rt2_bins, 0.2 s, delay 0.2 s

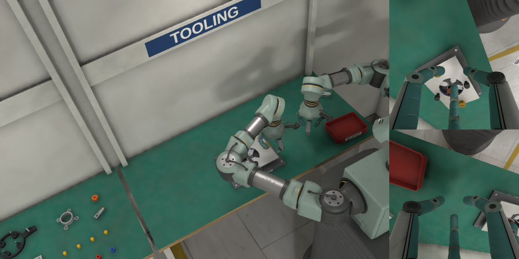R 465 -20 124, 0 1 -100, 23 97 0, 42, tips 0 -30 146, 25 15 147, -25 14 147. L 465 158 124, 0 0 -100, -100 -1 0, 42, tips 0 29 146, 25 -15 147, -25 -14 147. Base. Camera -428 723 1535, 62 -18 -76, -44 -88 -16

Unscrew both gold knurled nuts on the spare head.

0 128 128 128 128 128 128 179 128 128 128 128 128 128 128 128 128 128 128 128 128 128 128 180 128 128 128 128 128 128 128 128 128 142 170 128
